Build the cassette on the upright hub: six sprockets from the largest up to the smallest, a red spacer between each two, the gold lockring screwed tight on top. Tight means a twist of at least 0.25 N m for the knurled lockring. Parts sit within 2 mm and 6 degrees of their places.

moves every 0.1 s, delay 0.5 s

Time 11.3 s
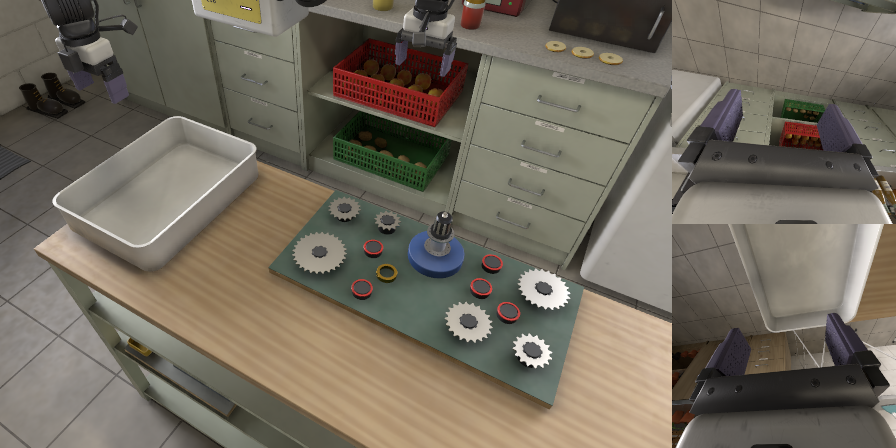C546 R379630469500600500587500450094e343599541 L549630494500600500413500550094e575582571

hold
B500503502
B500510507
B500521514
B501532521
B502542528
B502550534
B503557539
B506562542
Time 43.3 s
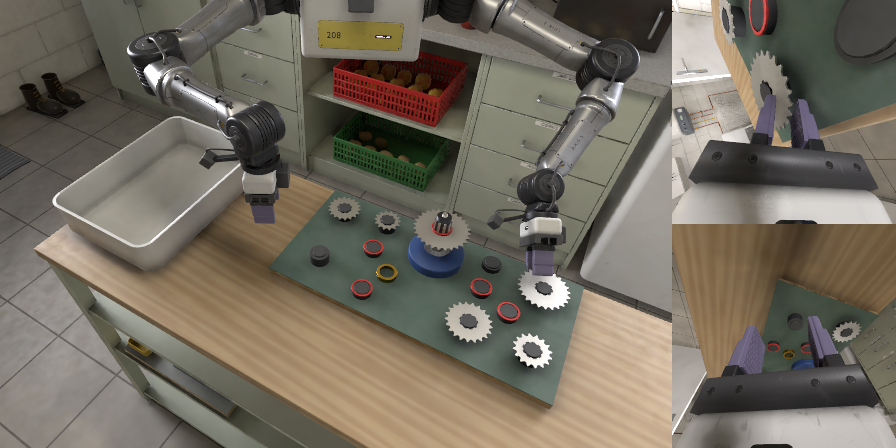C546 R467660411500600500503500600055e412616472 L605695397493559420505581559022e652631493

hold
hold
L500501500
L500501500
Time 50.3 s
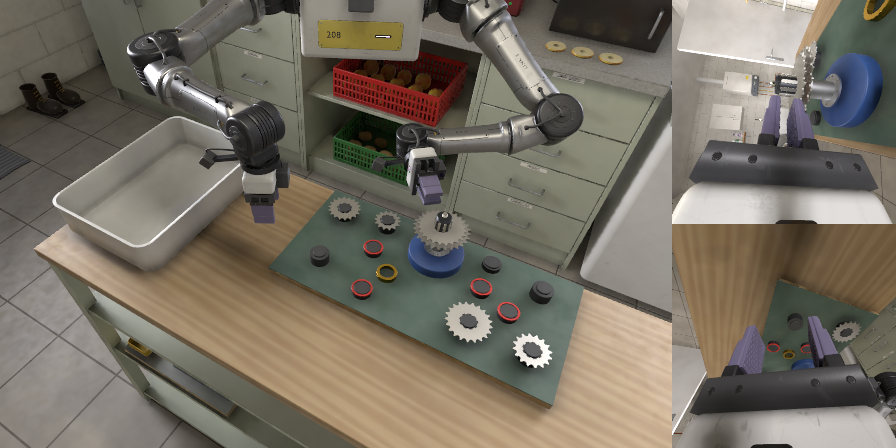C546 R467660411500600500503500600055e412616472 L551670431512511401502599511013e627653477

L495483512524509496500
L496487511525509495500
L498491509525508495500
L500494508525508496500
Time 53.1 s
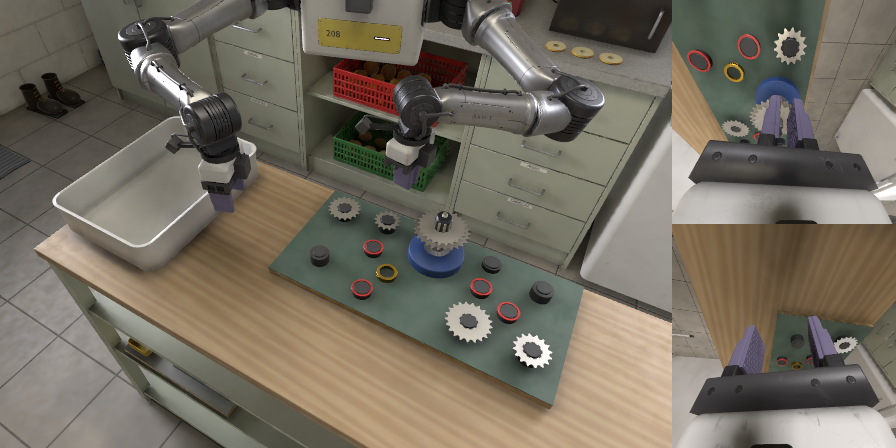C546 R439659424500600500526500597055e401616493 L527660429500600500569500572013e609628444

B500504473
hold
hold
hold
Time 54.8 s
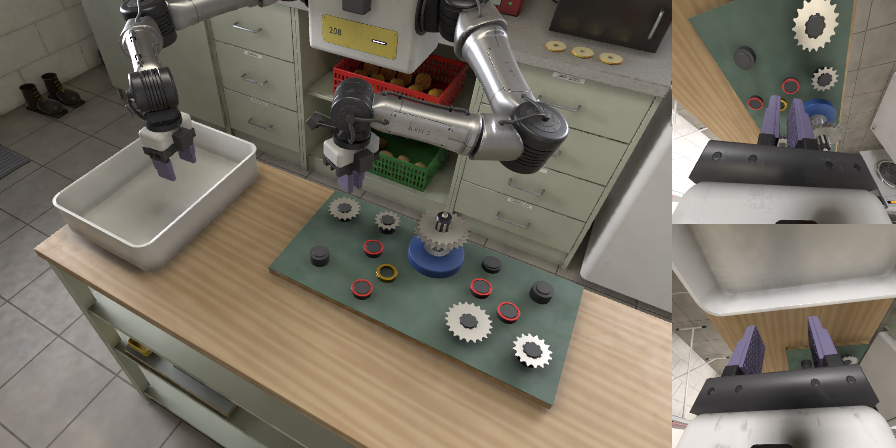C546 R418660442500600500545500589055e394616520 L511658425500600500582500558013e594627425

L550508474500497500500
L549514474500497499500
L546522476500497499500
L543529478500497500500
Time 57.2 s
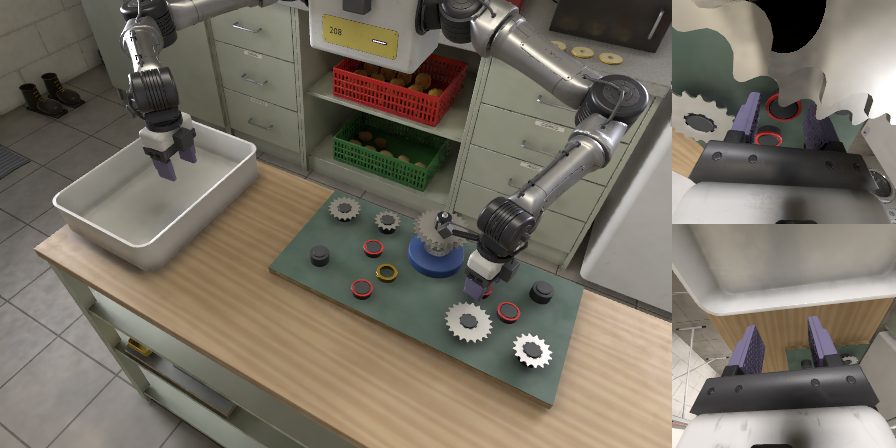C546 R418660442500600500545500589055e394616520 L574697392500600500572500569055e632627445

hold
hold
hold
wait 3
L500497500
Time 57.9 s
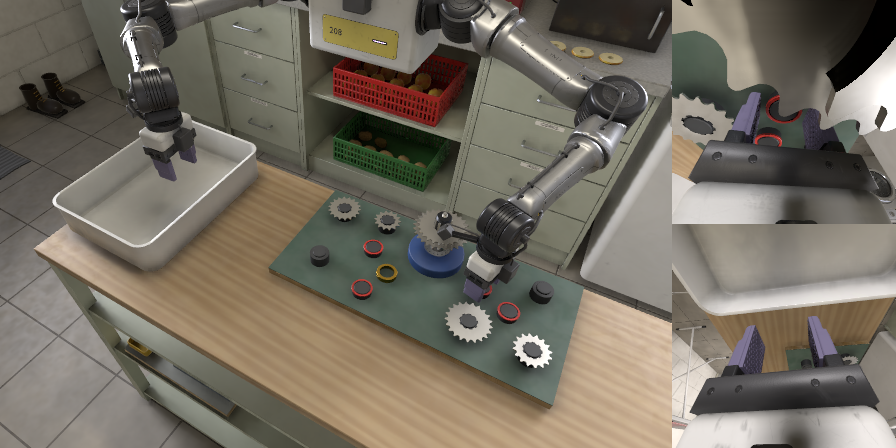C546 R418660442500600500545500589055e394616520 L574697392500600500572500569045e632627445

L500491500
L499480502
L496468505
L493459508
L490454511
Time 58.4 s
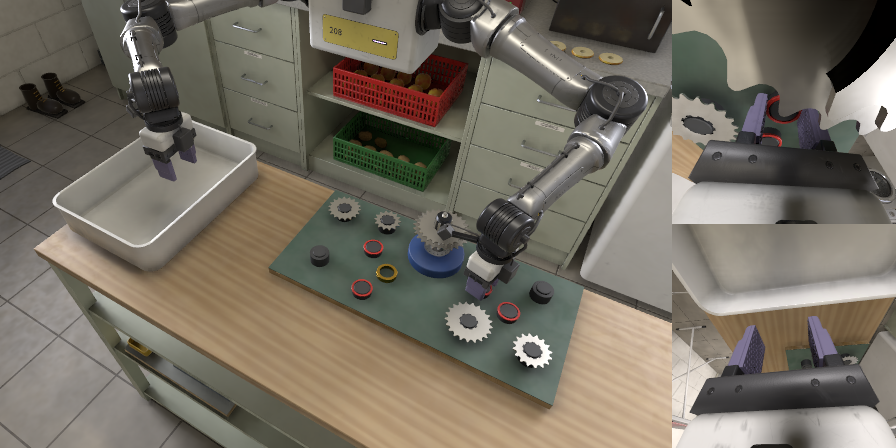C546 R418660442500600500545500589055e394616520 L574697392500600500572500569040e632627445

L488454514
L486454516
L483459520
L478466526
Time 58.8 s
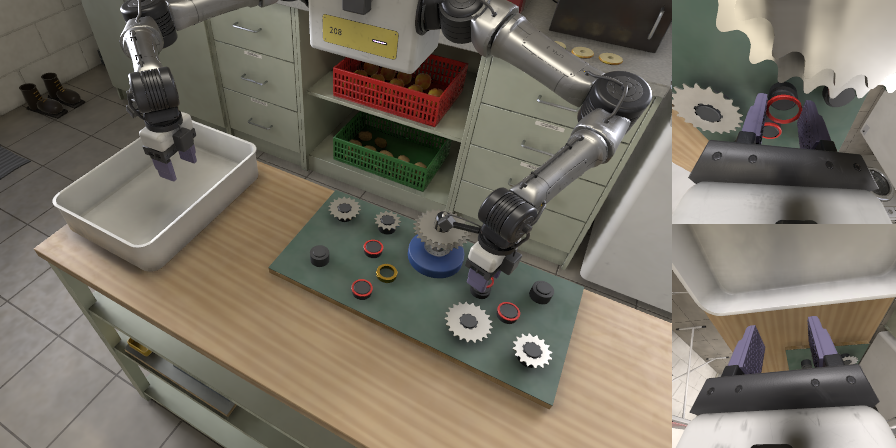C546 R418660442500600500545500589055e394616520 L573687394500600500572500569040e634623446

L474480531
L472497534
L476509528
L485515517
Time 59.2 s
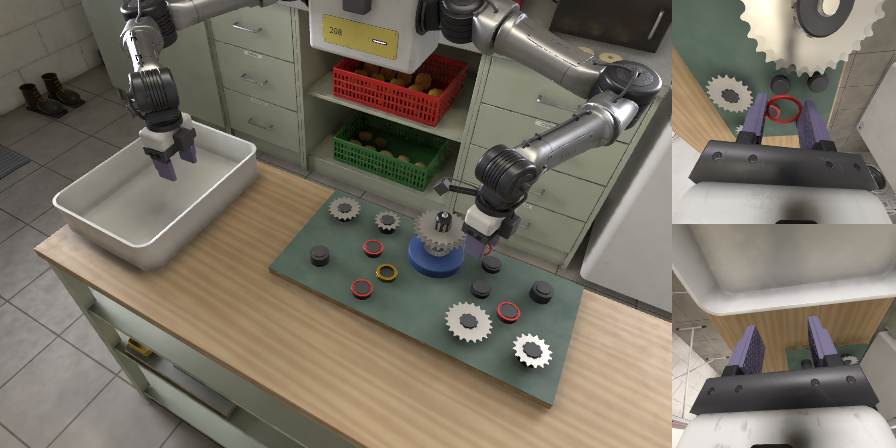C546 R418660442500600500545500589055e394616520 L568668400500600500572500569040e635618446

L494514507
hold
L500502500
hold
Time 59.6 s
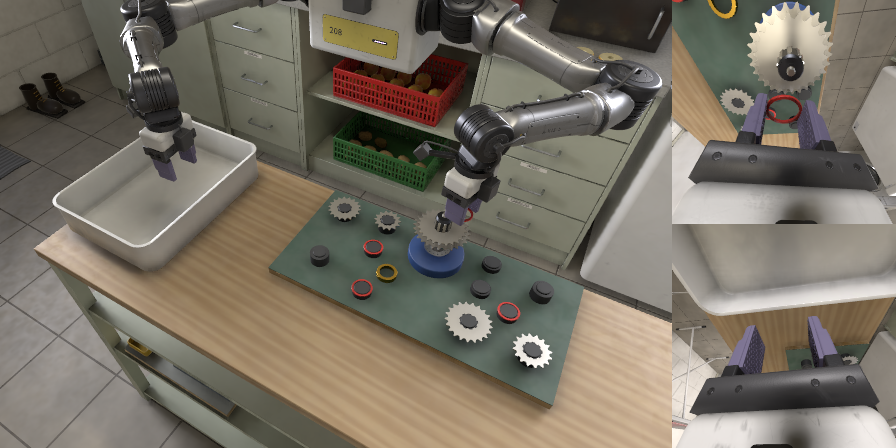C546 R418660442500600500545500589055e394616520 L557662413500600500572500569040e632620444

hold
L500505500e501497500
L500509500
L500510500
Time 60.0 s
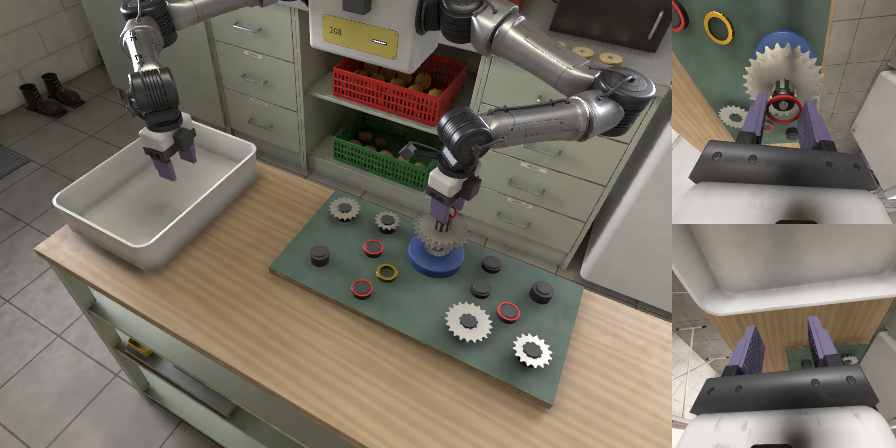C546 R418660442500600500545500589055e394616520 L555666415500600500572500569040e632621443

L500510500500498500500
L500507500500486500500
L500503500500472500500
L500502500500465500500
L500502500500464500500
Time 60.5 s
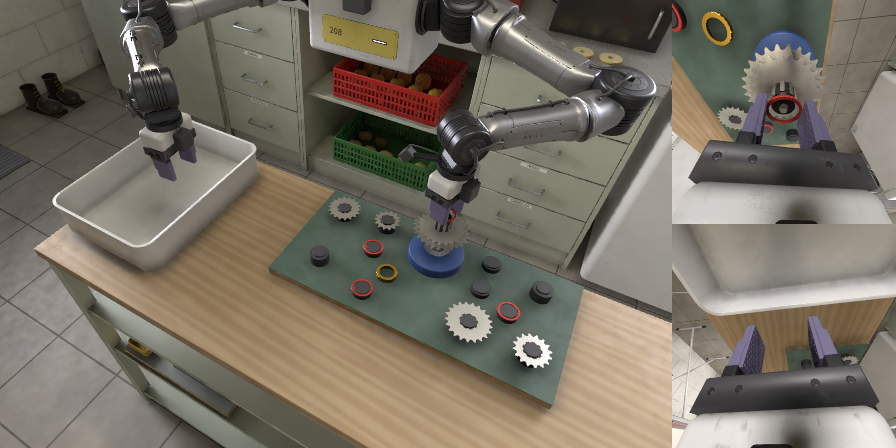C546 R418660442500600500545500589055e394616520 L555668415500600500572500569040e632621443

L500502500500464500500
L500502499500467500500
L500506500500479500500
L500510500
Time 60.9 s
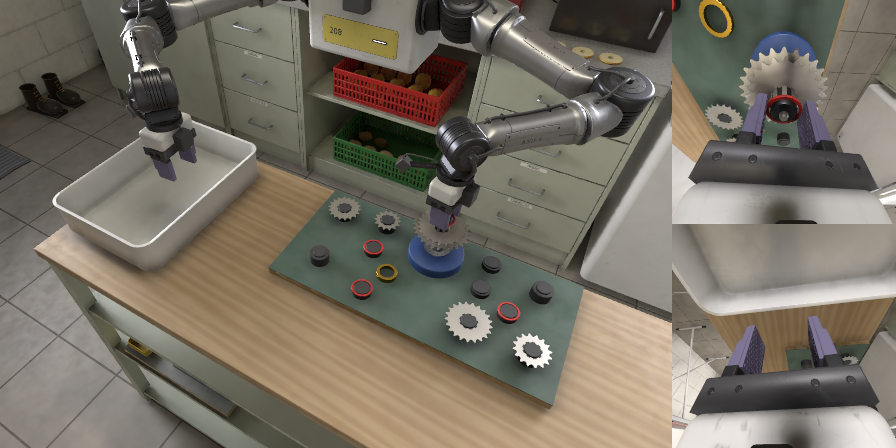C546 R418660442500600500545500589055e394616520 L555671415500600500551500586040e632622443

L500512500
L500510500
L500506500
hold
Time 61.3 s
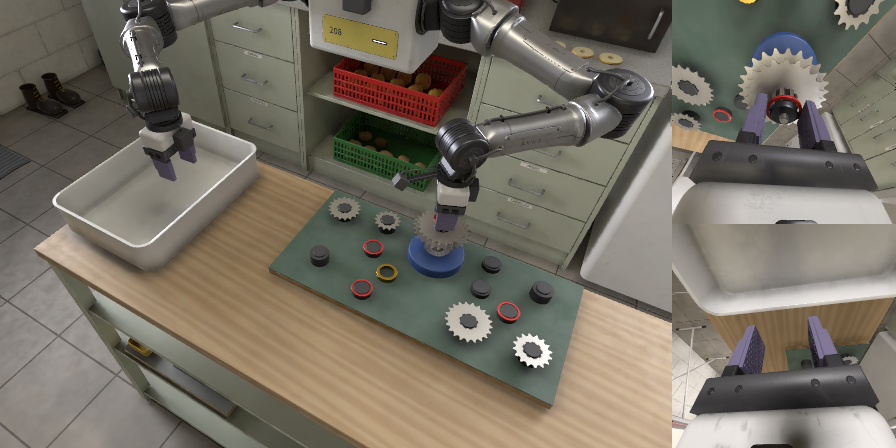C546 R418660442500600500545500589055e394616520 L555672415499600500505500600040e632623443

hold
L500500500
L500500500500499500540
L500499500500499500540
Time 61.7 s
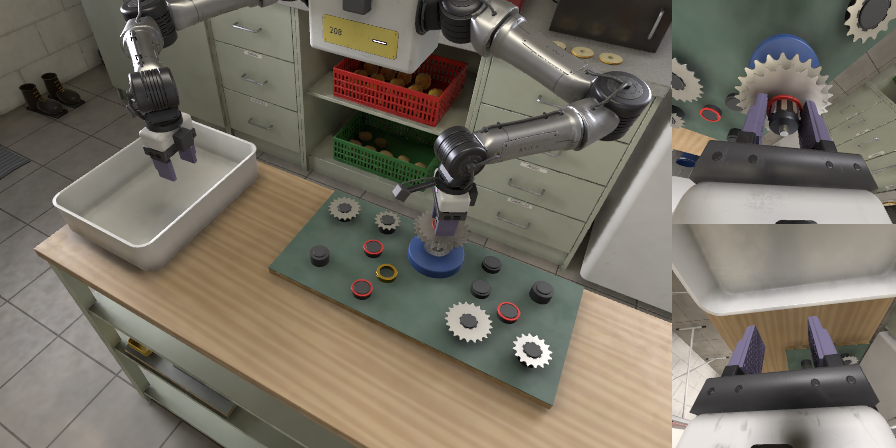C546 R418660442500600500545500589055e394616520 L555676415500600500502500600040e631624444

L500499500500500500540
L500498500500501500540
L500498500500500500540
L500498500500500500537
L500497500
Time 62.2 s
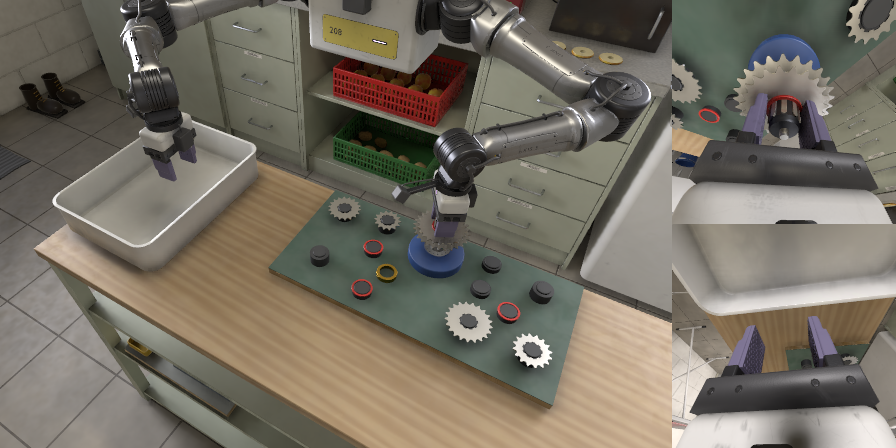C546 R418660442500600500545500589055e394616520 L555676415500600500501500600040e631624444

L500493500
L500486499
L501474497500501500500
L502464492500503500500
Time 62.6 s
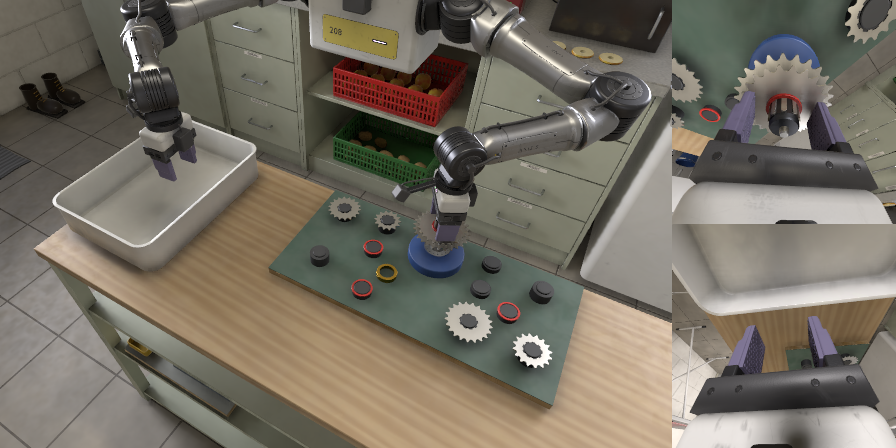C546 R418660442500600500545500589055e394616520 L555676415500600500502500600075e631624444

L504466478500504500500
L506477464500505500500
L507497457500505500500
L508515455500505499500e488502491
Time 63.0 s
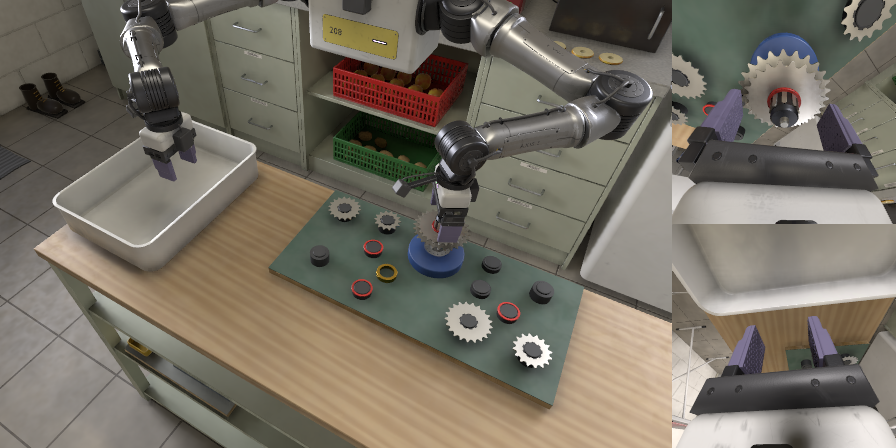C546 R418660442500600500545500589055e394616520 L555669415500600500503500600094e632622443

L508528458500504499500e486508491
L507533460499504500500e486511492
L507537463499503500500
L507538464499503500500
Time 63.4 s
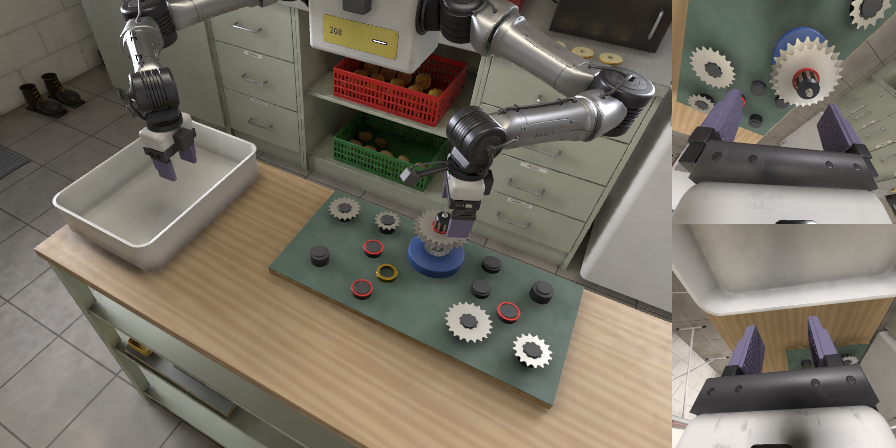C546 R418660442500600500545500589055e394616520 L557660402499600500509500600094e629620441

L506538465499503500500
L506537468499503500500
L505530476
L503520484499502499500
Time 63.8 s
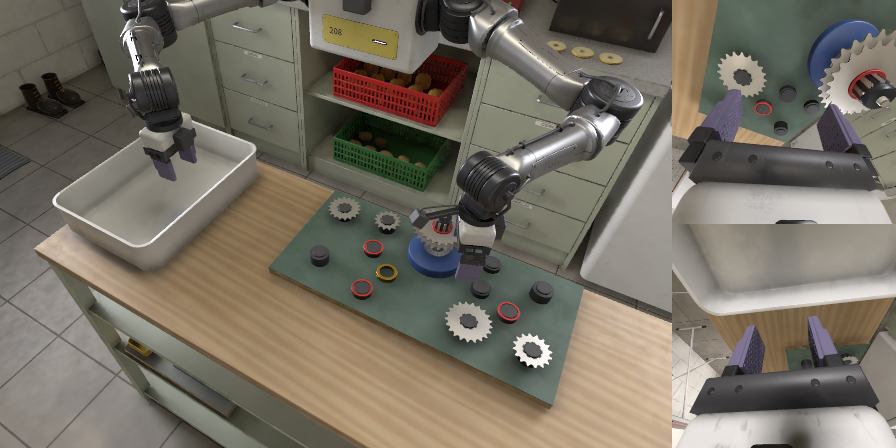C546 R418660442500600500545500589055e394616520 L560672385500600501515499599094e623624437

L501511492
hold
hold
hold
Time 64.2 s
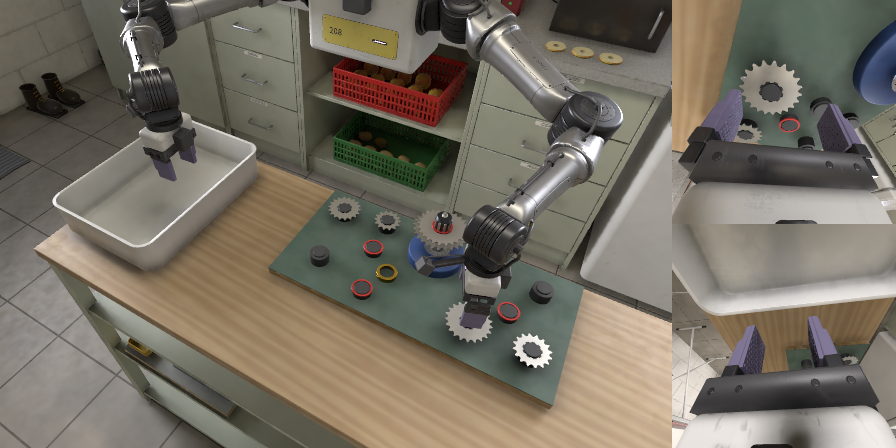C546 R418660442500600500545500589055e394616520 L563687372500600500519500598094e615630434

L500507499
L500513499
L499515500
L500511500
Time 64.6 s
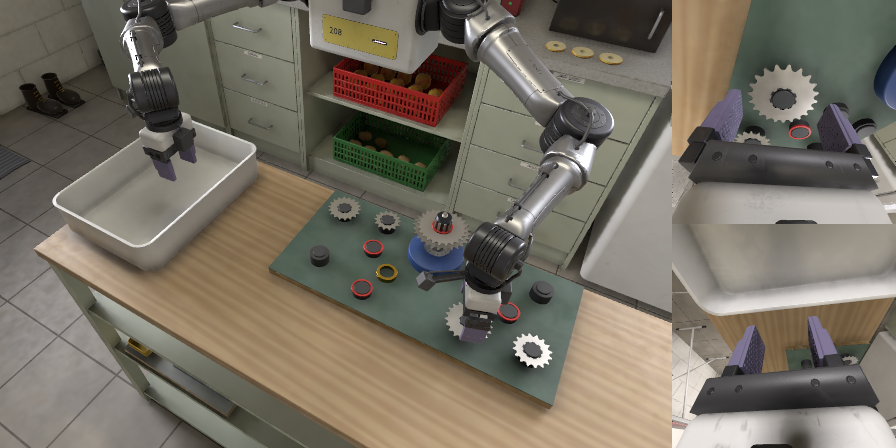C546 R418660442500600500545500589055e394616520 L563689370500600500520500598094e613631433

L500506500
L500502500
hold
L500500500
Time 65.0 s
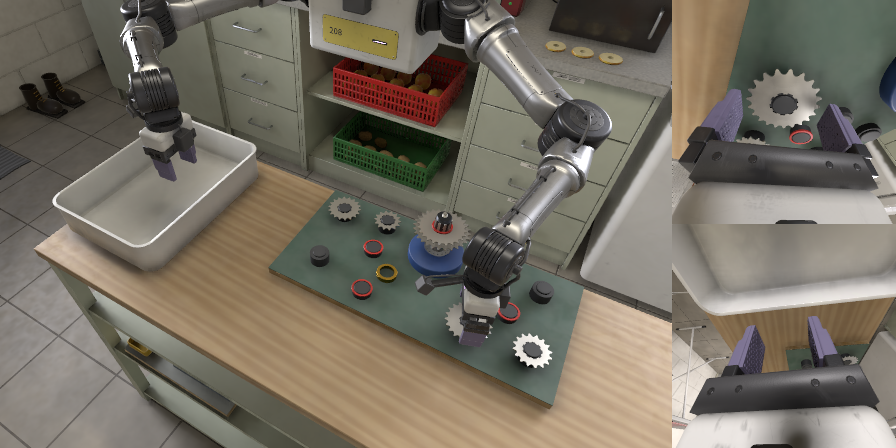C546 R418660442500600500545500589055e394616520 L563693370500600500520500598094e612633433

L500500500500500501481
hold
hold
hold
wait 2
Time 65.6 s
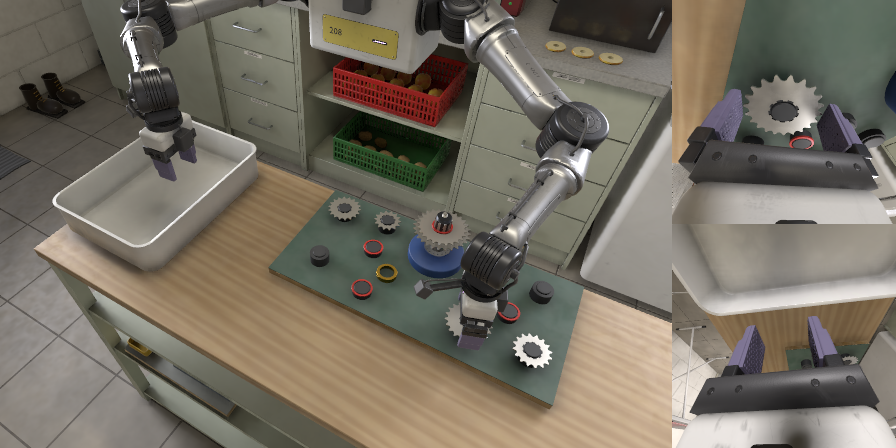C546 R418660442500600500545500589055e394616520 L563695370500600500520500598094e612634434

L500499500
L500494500
L500486501
L499473508
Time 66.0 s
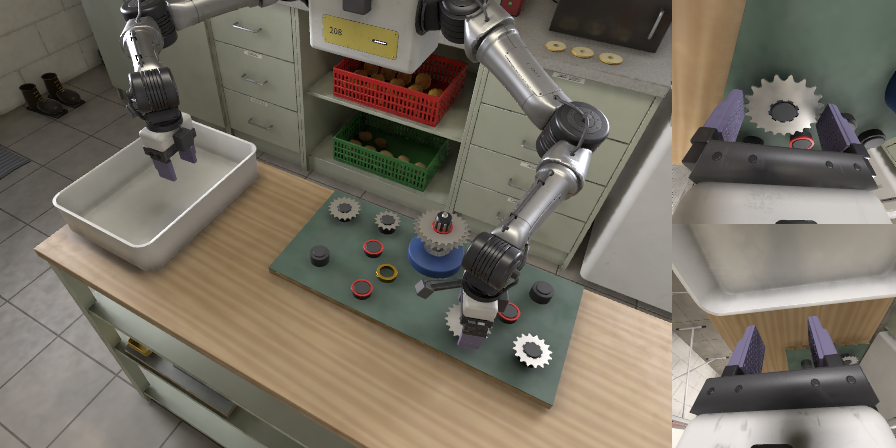C546 R418660442500600500545500589055e394616520 L563695370499600500520500598086e612634434

L497460516500501500500
L496452524
L495451529501502500500e519479506
L494454535e519479507
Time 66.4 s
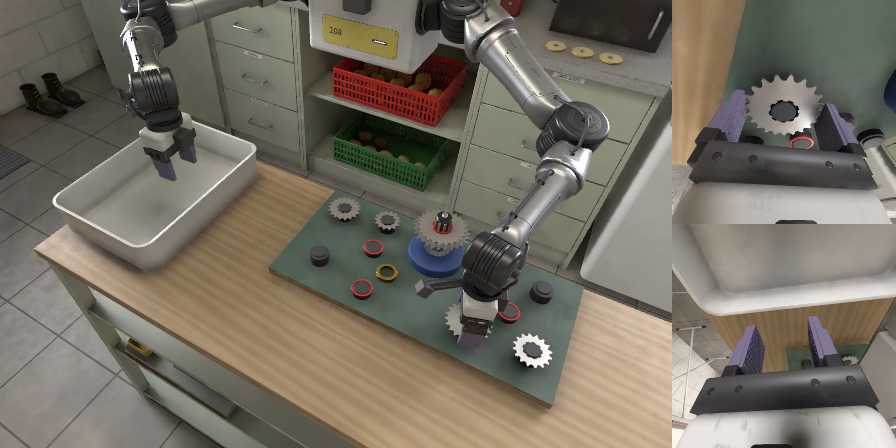C546 R418660442500600500545500589055e394616520 L563693370500600500520500598086e613633434

L493460540501502500500
L492471547
L490482553501502500500
L490496556501502500500
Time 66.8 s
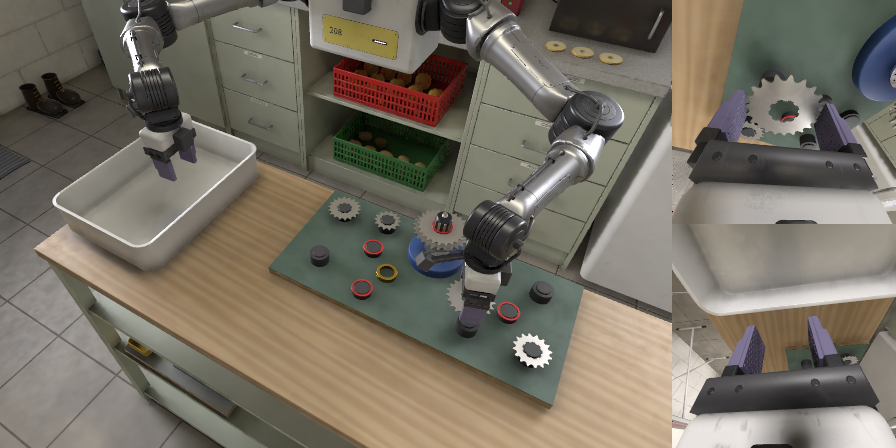C546 R418660442500600500545500589055e394616520 L562677378500600499521501598086e621626436

L490505553501502500500
L493513539
L496516523501501500500
L498511509
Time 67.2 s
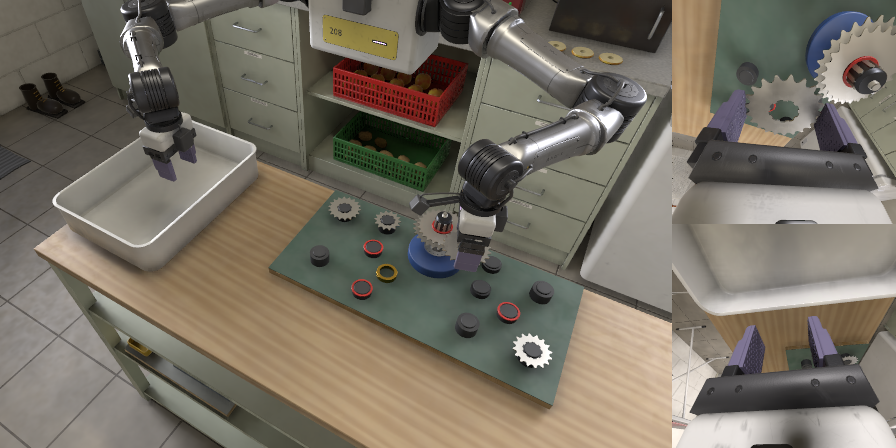C546 R418660442500600500545500589055e394616520 L558662395500600499523501597086e628620440

hold
hold
L500500500
L500501500
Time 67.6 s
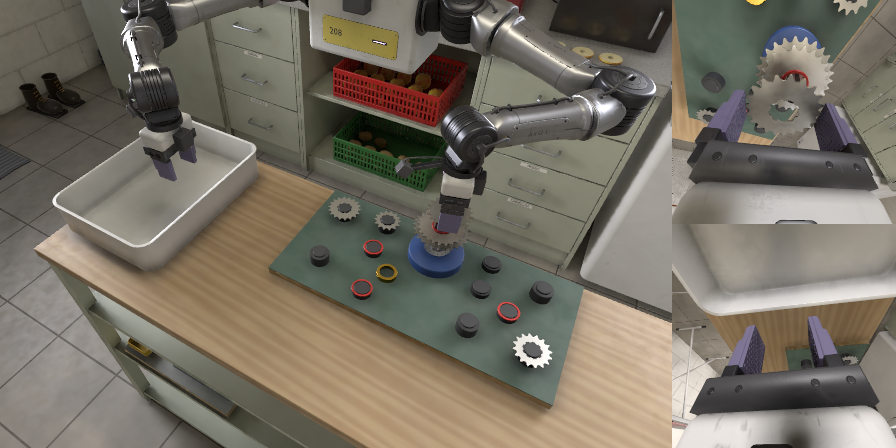C546 R418660442500600500545500589055e394616520 L555665414500600500525500597086e632621443

L500506500
L500510500
L500511501
L500510500
L500509500
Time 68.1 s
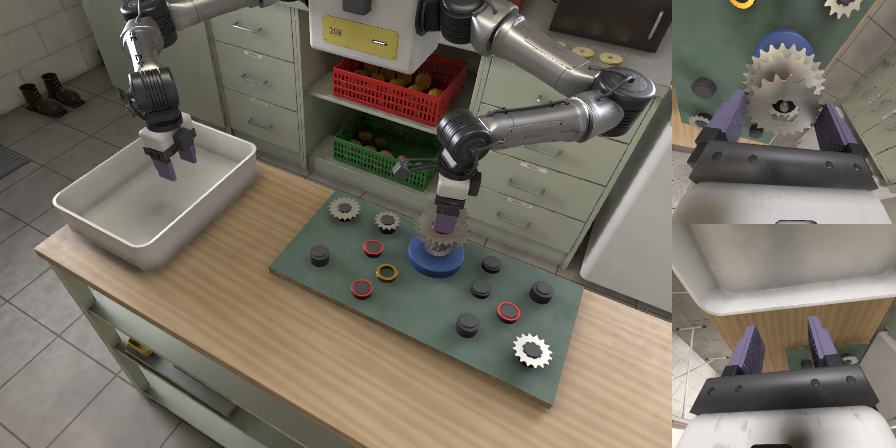C546 R418660442500600500545500589055e394616520 L555667415500600500526500597086e632621443

L500509500
L500511500
L500512500
L500508500
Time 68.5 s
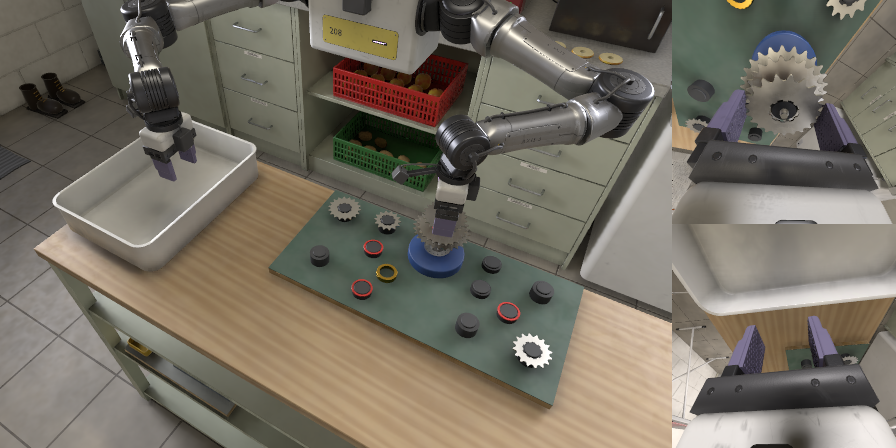C546 R418660442500600500545500589055e394616520 L555671415500600500526500597086e632622443

hold
hold
hold
L500500500500501500510
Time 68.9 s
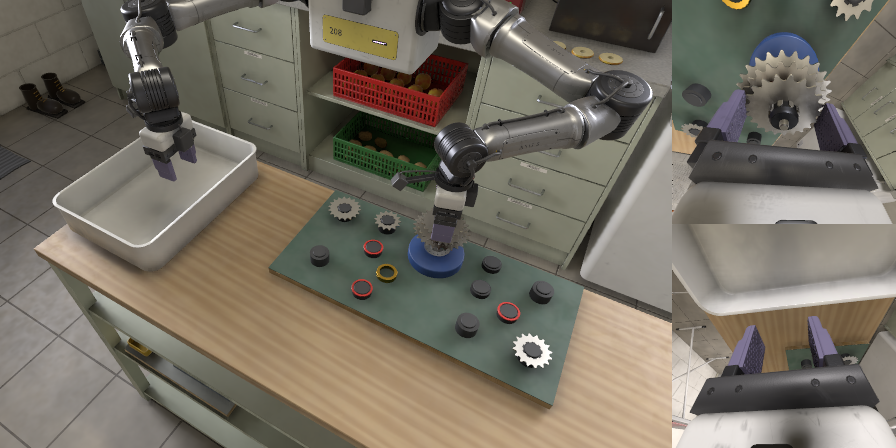C546 R418660442500600500545500589055e394616520 L555676415500600500526500597086e631624443

hold
L500500500500500500500
hold
hold
hold
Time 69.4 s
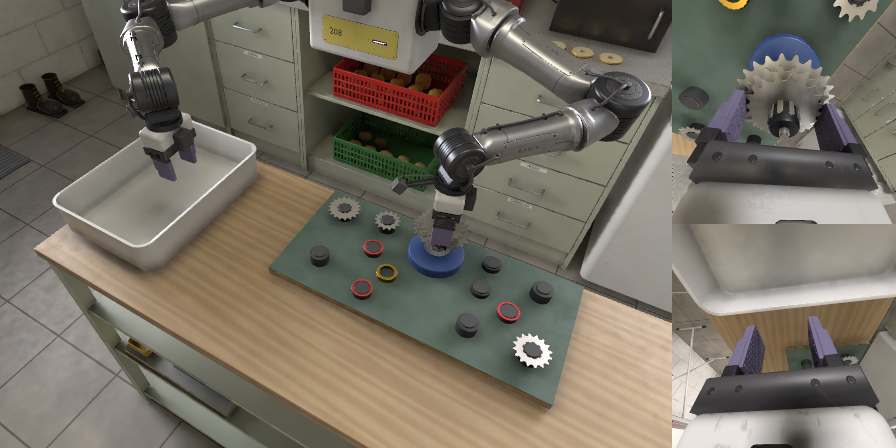C546 R418660442500600500545500589055e394616520 L555676415500600500526500596086e631624443

L500497500
L500491500
L506487493500502500500
L516487481500505500500
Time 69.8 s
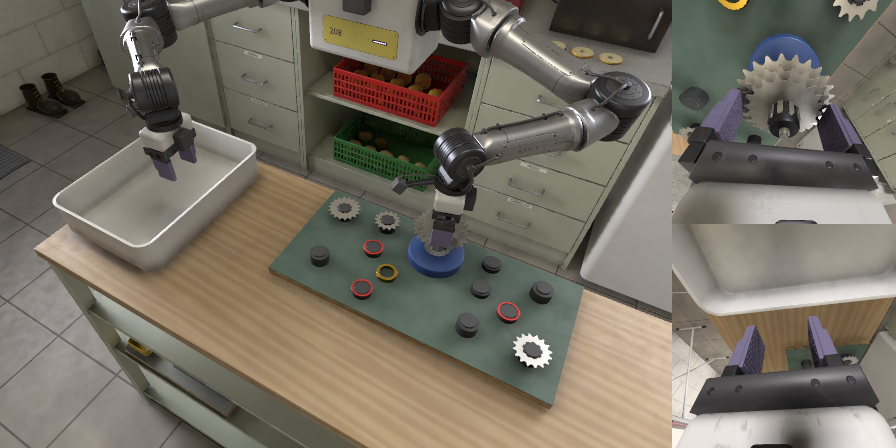C546 R418660442500600500545500589055e394616520 L555676415500600500526500596094e631624443

L525491469500506500500
L529496463500507500500
L531504461500507500500
L530513462500507500500
L529521464499507500500
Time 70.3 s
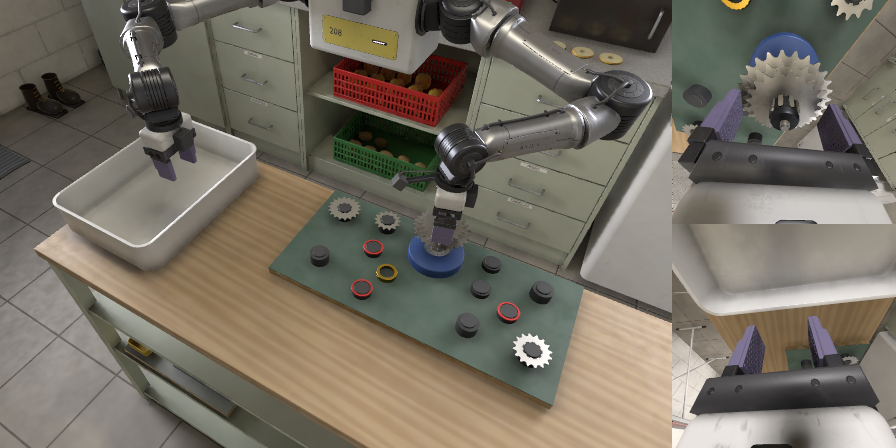C546 R418660442500600500545500589055e394616520 L556673413500600500528500596094e633622444

L527527466499507500500e496503497
L525531468499507500500
L523532470499506500500
L519530476500504499500
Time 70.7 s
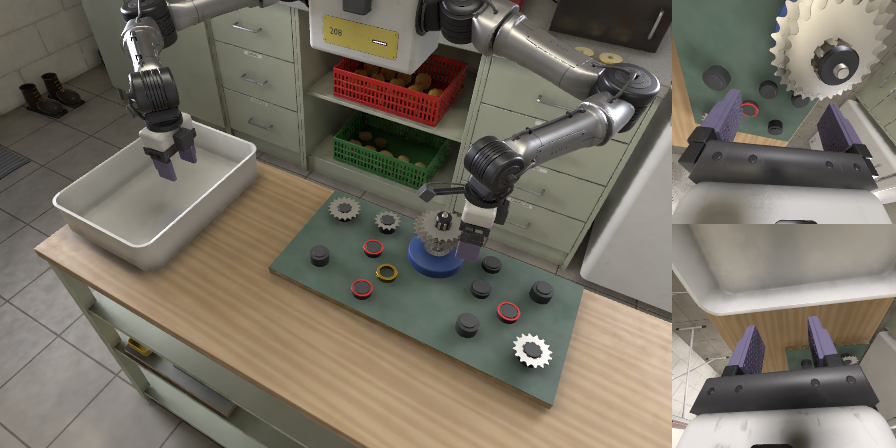C546 R418660442500600500545500589055e394616520 L569672398500600501538500593094e635621446

L513523484500503499500
L507514491
L503507496499501500500
hold
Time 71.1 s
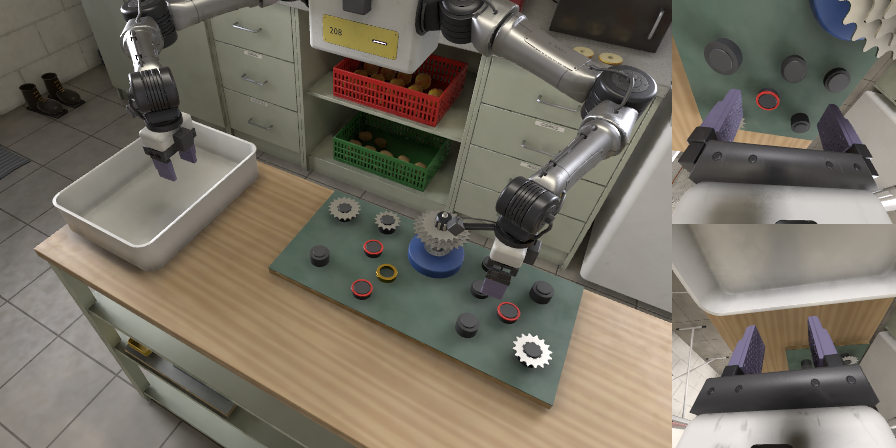C546 R418660442500600500545500589055e394616520 L580683384499600500547500588094e632623444

hold
hold
L500506500500500500460
L499512499
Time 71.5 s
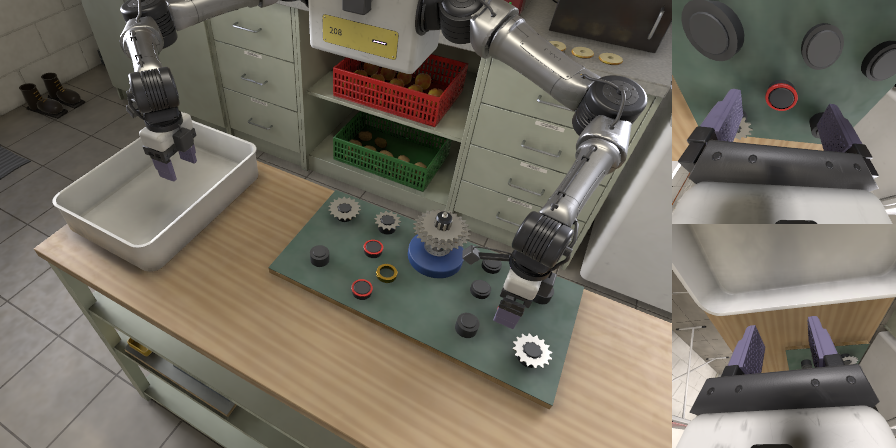C546 R418660442500600500545500589055e394616520 L585692378500600501550500586094e630626443

L499514499
L499512500
hold
L500502500
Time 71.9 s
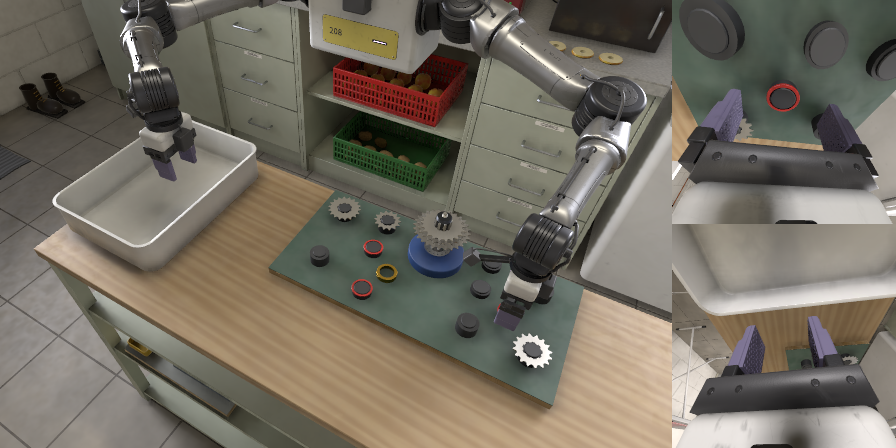C546 R418660442500600500545500589055e394616520 L585693377500600500551500586094e630626443

hold
hold
hold
hold
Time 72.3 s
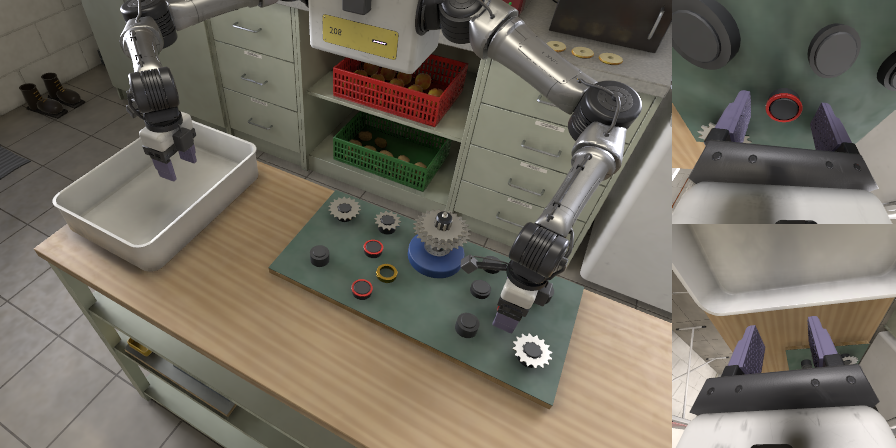C546 R418660442500600500545500589055e394616520 L585697377500600500551500586067e629628442

L500500500500500500475
hold
hold
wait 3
L500497500
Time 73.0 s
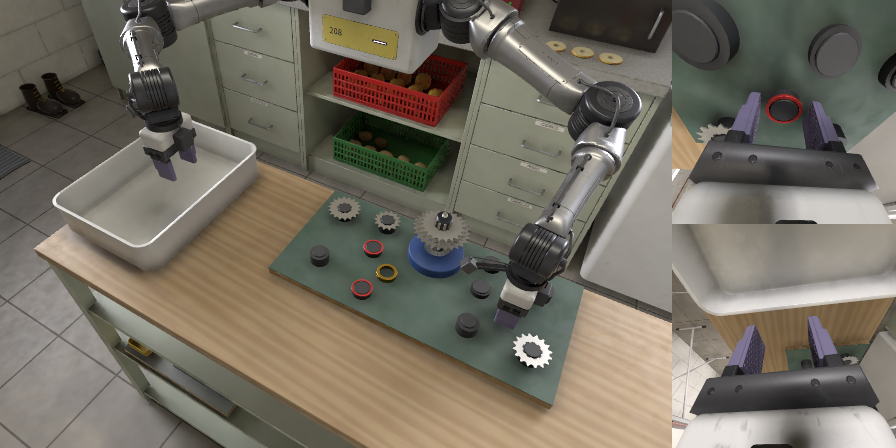C546 R418660442500600500545500589055e394616520 L585697377500600500551500586054e629628442

L500491500
L496482505
L490474513
L484468521
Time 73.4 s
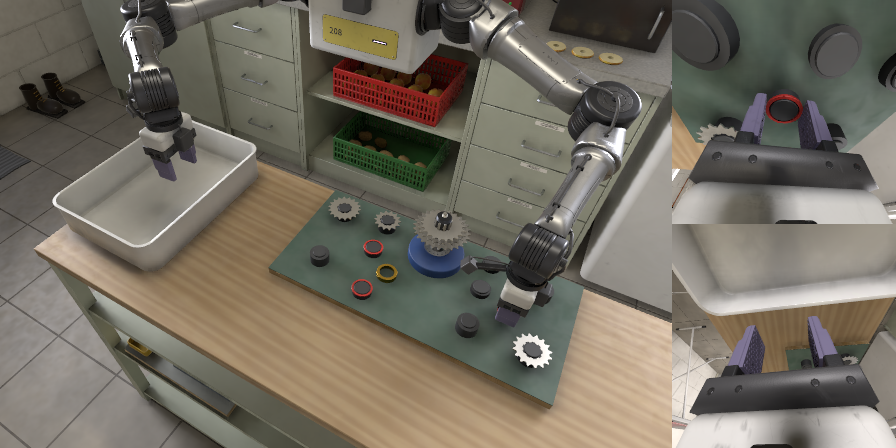C546 R418660442500600500545500589055e394616520 L585697377500600500551500586042e629628442

L481464525
L480462526
L479463526
L478464527
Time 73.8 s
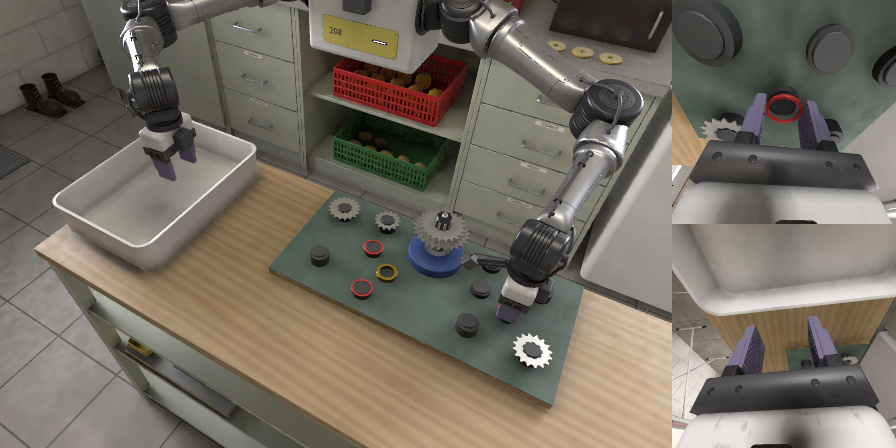C546 R418660442500600500545500589055e394616520 L583692379500600500551500586042e631626443

L477466529
L475470531
L473474534
L472485535
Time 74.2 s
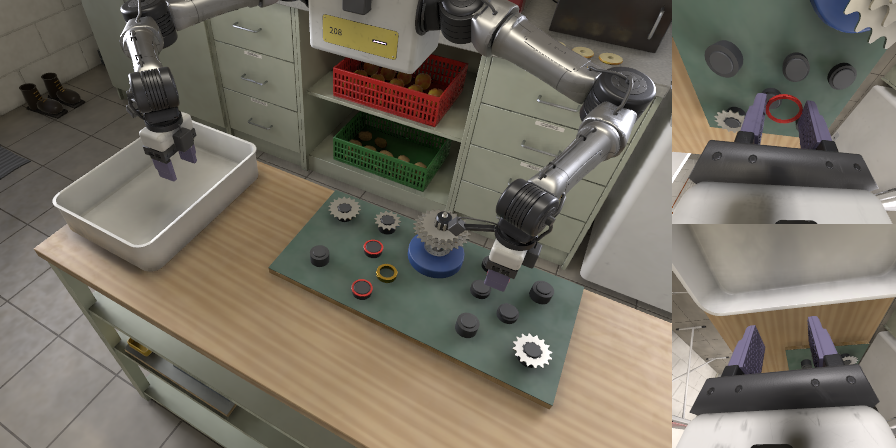C546 R418660442500600500545500589055e394616520 L576677389500600499551501586042e635621446

L472498535e493502494
L477510529e493502494
L486515517e494505496
L495513507e498504499
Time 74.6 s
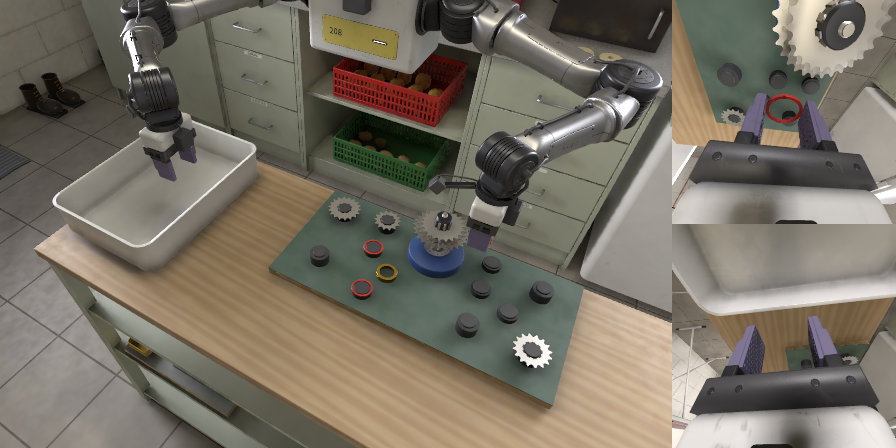C546 R418660442500600500545500589055e394616520 L564662403500600499551501586042e635618445

L499507502
hold
hold
L500504500
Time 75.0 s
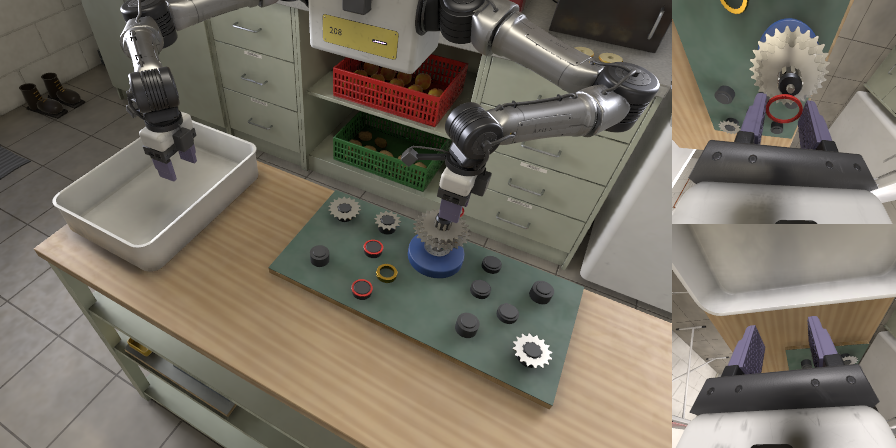C546 R418660442500600500545500589055e394616520 L555664415500600500551500586042e632620443

L500509500
L500511500
L500510500500497500500
L500506500500485500500
